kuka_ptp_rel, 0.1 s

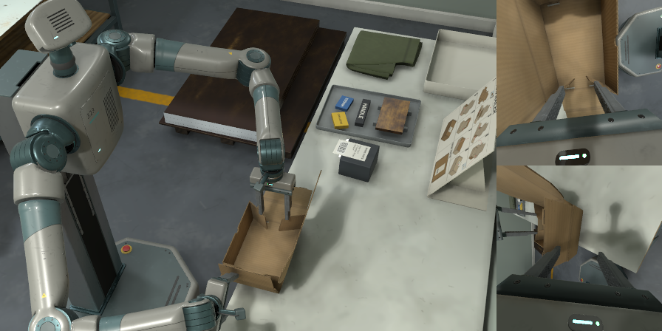R joints 33 55 -36 94 102 -74 23, 568 -289 896, 4 71 -70, -5 -70 -71, 93. L joints 80 18 -95 90 79 -81 -21, 621 29 894, 3 -1 -100, -100 7 -3, 74. Torso joints 765. Base. Camera 897 -1121 2290, -21 68 -71, 97 26 -4

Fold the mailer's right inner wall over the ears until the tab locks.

R: PTP_REL {A1 0.83, A2 -0.97, A3 -0.43, A4 0.35, A5 -0.71, A6 -0.08, A7 1.40}
R: GRIP(109.3)
L: PTP_REL {A1 -0.37, A2 -1.06, A3 0.17, A4 -1.55, A5 0.65, A6 -0.20, A7 -0.60}
L: GRIP(74.5)
